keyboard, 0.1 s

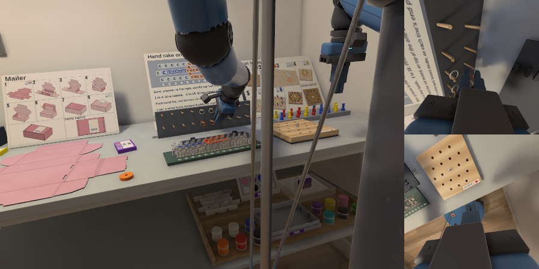R 374 87 649, 0 99 14, 100 0 -2, 2. L 46 198 860, -28 74 62, 10 66 -74, 12. Base. Camera 250, -2 28 96, 100 8 0

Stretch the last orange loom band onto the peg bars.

R> z4 L> a3 r1 w4 x3
